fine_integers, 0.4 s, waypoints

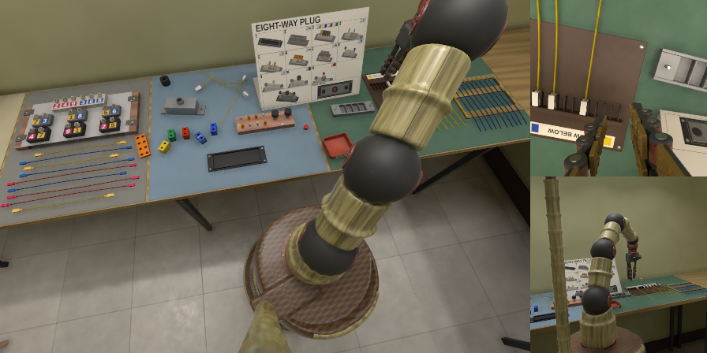R 440 -591 121, 8 -4 -100, 8 100 -3, 27. Base. Camera 28 156 737, 37 -20 -91, -47 -88 0
44001,-59139,12093,1200,30557,-495,2749,0,0,0

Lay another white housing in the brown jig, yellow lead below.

47523,-44603,12068,-3984,30516,-280,2750,3,22,1
